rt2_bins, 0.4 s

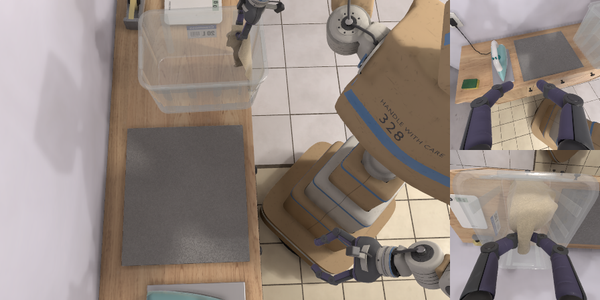R 73 -564 305, 21 -21 -96, 69 72 0, 0, tips 0 -8 146, 0 9 145. L 424 0 378, 38 -59 -71, -84 -54 0, 40, tips 0 28 146, 0 -28 147. Camera 623 -108 1328, -24 -22 -95, -68 73 0

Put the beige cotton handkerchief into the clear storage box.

0 119 118 126 130 130 123 255 128 128 128 128 128 128 128 128 128 128 128 128 174 128 128 128 128 128 128
